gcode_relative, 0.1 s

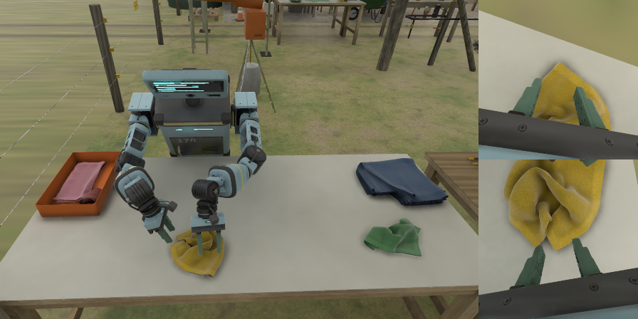R 687 -64 85, 2 35 -94, 100 -4 1, 44. L 757 81 80, 47 4 -88, 9 -100 0, 50. Base. Camera 1417 136 931, -81 5 -58, 5 100 1

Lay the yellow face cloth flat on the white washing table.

T1 G91 G1 X3.1 Y6.3 Z-9.4
T2 G91 G1 X6.8 Y-3.2 Z-9.6
